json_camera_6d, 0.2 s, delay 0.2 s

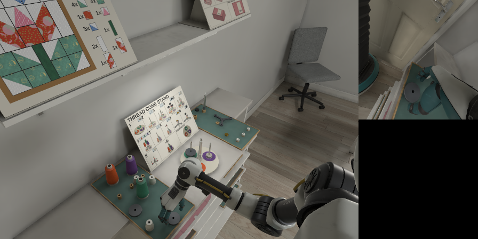R -24 389 972, -1 80 61, -75 40 -54, 68, tips 15 5 124, 24 88 125, 6 88 125, -10 40 66, -21 39 59. Base. Camera 941, 1 -80 -61
{"arm": {"position": [-0.024, 0.389, 0.972], "rotation": [0.667, 0.457, -0.589, -0.745, 0.398, -0.535], "gripper": 0.068, "thumb": [0.015, 0.005, 0.124], "index": [0.024, 0.088, 0.125], "middle": [0.006, 0.088, 0.125], "ring": [-0.010, 0.040, 0.066], "little": [-0.021, 0.039, 0.059]}, "base": [0.000, 0.000, 0.000]}

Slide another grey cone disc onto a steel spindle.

{"arm": {"position": [-0.024, 0.406, 0.985], "rotation": [0.667, 0.454, -0.591, -0.745, 0.398, -0.535], "gripper": 0.068, "thumb": [0.015, 0.005, 0.124], "index": [0.024, 0.088, 0.125], "middle": [0.006, 0.088, 0.125], "ring": [-0.010, 0.040, 0.066], "little": [-0.021, 0.039, 0.060]}, "base": [0.000, 0.000, 0.000]}
